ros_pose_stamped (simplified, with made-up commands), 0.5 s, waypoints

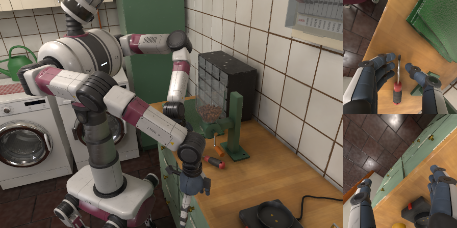R 674 -241 964, 0 0 -100, 0 100 0, 126, tips 0 -75 145, 23 74 147, 0 74 147, -23 74 147. L 505 100 918, 16 29 -94, 27 91 32, 22, tips 0 21 145, 23 -18 147, 0 -18 147, -23 -18 147. Camera 920 -774 1640, -43 76 -49, 88 47 -6
right_pose: {position: {x: 0.6738, y: -0.2413, z: 0.9638}, orientation: {x: 0.000, y: 1.000, z: 0.000, w: 0.000}}
right_gripper: {position: 0.1261}
right_thumb: {thumb_x: 0.0000, thumb_y: -0.0753, thumb_z: 0.1451}
right_index: {index_x: 0.0230, index_y: 0.0736, index_z: 0.1467}
right_middle: {middle_x: 0.0000, middle_y: 0.0736, middle_z: 0.1467}
right_ring: {ring_x: -0.0230, ring_y: 0.0736, ring_z: 0.1467}
left_pose: {position: {x: 0.5053, y: 0.1000, z: 0.9176}, orientation: {x: 0.150, y: 0.975, z: 0.156, w: 0.057}}
left_gripper: {position: 0.0216}
left_thumb: {thumb_x: 0.0000, thumb_y: 0.0209, thumb_z: 0.1451}
left_index: {index_x: 0.0230, index_y: -0.0184, index_z: 0.1467}
left_middle: {middle_x: 0.0000, middle_y: -0.0184, middle_z: 0.1467}
left_ring: {ring_x: -0.0230, ring_y: -0.0184, ring_z: 0.1467}

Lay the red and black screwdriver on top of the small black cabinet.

right_pose: {position: {x: 0.6738, y: -0.2412, z: 0.9638}, orientation: {x: 0.000, y: 1.000, z: 0.000, w: 0.000}}
left_pose: {position: {x: 0.5166, y: 0.1000, z: 0.9013}, orientation: {x: 0.150, y: 0.975, z: 0.156, w: 0.057}}
left_gripper: {position: 0.0219}
left_thumb: {thumb_x: 0.0000, thumb_y: 0.0208, thumb_z: 0.1452}
left_index: {index_x: 0.0230, index_y: -0.0188, index_z: 0.1468}
left_middle: {middle_x: 0.0000, middle_y: -0.0188, middle_z: 0.1468}
left_ring: {ring_x: -0.0230, ring_y: -0.0188, ring_z: 0.1468}
